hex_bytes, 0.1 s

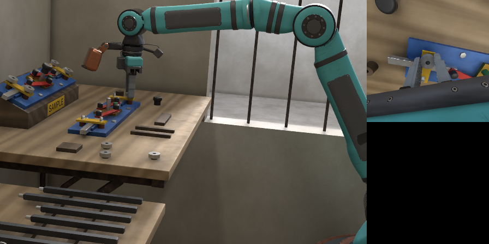R -143 398 1913, 0 100 0, 28 0 -96, 25. Camera 447, 2 24 97, 100 -7 0

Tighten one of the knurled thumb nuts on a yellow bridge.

8008008008017FEA9CFFE
